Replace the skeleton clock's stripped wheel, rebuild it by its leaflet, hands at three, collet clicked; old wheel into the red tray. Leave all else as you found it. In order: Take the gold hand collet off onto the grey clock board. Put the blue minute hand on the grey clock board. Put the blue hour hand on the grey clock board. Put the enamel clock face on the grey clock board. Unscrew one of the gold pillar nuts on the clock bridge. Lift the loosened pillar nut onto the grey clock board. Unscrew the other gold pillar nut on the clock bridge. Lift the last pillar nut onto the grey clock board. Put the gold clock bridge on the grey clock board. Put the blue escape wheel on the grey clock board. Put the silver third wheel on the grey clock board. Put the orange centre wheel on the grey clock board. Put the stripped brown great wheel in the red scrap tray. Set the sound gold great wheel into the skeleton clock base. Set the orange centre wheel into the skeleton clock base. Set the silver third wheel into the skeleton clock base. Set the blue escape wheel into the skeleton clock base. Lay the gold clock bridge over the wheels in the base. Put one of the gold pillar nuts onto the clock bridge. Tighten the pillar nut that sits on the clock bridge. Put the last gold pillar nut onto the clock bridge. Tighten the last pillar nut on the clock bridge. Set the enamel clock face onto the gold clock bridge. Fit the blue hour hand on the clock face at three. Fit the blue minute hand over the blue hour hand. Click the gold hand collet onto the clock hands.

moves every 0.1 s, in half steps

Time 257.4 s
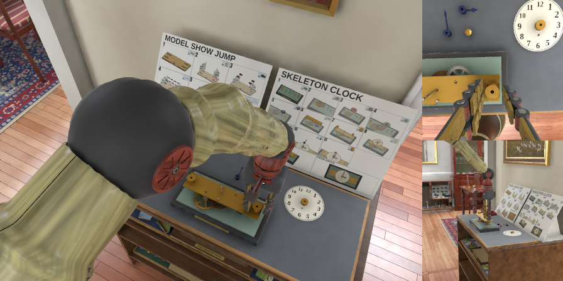C550 R535691357500600500594500466034e484551297

R499496499500380500500
R499498499500380500500
R499498499499380499500
R499496499499380499500
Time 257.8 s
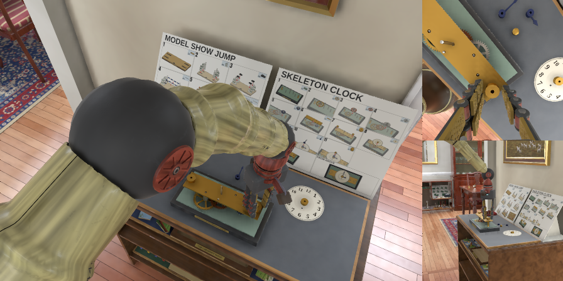C550 R535691357500600500585500553034e484551297

R499496499500380500500
R499496499500382500486
R497496497501382499500
R497496497501380499500
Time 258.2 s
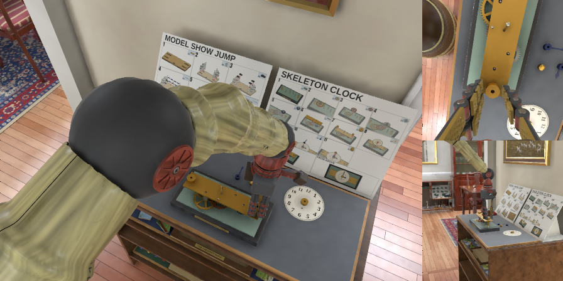C550 R535691357500600500512500599034e484551297

R499496499499380499500
R499496499499388499500
R498498496500430500500
R498498496500476500500
